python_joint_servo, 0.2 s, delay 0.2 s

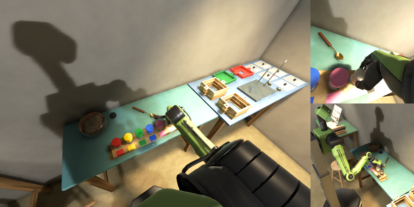R joints -5 27 123 -89 47, 429 -318 85, 1 -1 -100, 79 -61 1, 37, tips 16 19 124, 23 70 125, 5 71 124, -10 43 55. Torso joints 749. Base. Head -30 49. Camera 115 -38 702, 57 -33 -75, -50 -87 0
arm.servo_j([-0.089, 0.465, 2.140, -1.556, 0.817])
arm.gripper.move(0.037)
arm.move_thumb(0.016, 0.019, 0.124)
arm.move_index(0.023, 0.070, 0.125)
arm.move_middle(0.005, 0.071, 0.124)
arm.move_ring(-0.010, 0.043, 0.055)
torso.move(0.749)
base.move(0.000, 0.000, 0.000)
head.move(-0.525, 0.855)

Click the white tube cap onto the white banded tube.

arm.servo_j([-0.064, 0.470, 2.169, -1.632, 0.839])
arm.gripper.move(0.022)
arm.move_thumb(0.018, 0.047, 0.116)
arm.move_index(0.022, 0.056, 0.121)
arm.move_middle(0.005, 0.058, 0.120)
head.move(-0.523, 0.855)
